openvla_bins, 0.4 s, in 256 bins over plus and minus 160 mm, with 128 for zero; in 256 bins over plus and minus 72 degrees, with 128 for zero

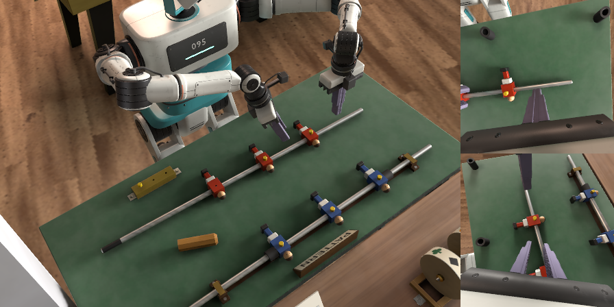R 160 -65 1443, 45 51 73, 15 76 -63, 32. L 333 -138 1486, 7 63 78, 84 -45 29, 0. Base. Camera 1172, -7 -63 -77

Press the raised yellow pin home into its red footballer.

41 155 114 129 138 157 64 72 163 115 128 128 128 0 128 128 128
